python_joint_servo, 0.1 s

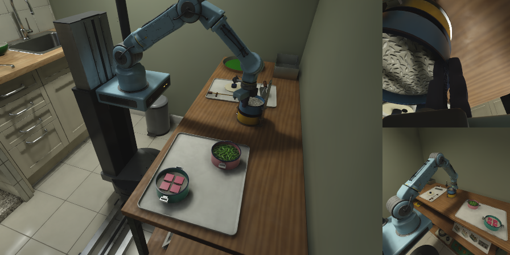R joints 1 51 2 83 -16 54 16, 662 0 114, 0 1 -100, -50 -87 -1, 3. Torso joints 588. Camera 725 -915 659, -27 74 -61, 94 34 0
arm.servo_j([0.025, 0.896, 0.036, 1.441, -0.272, 0.937, 0.285])
arm.gripper.move(0.003)
torso.move(0.588)

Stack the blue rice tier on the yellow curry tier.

arm.servo_j([0.032, 0.907, 0.044, 1.451, -0.264, 0.907, 0.291])
arm.gripper.move(0.000)
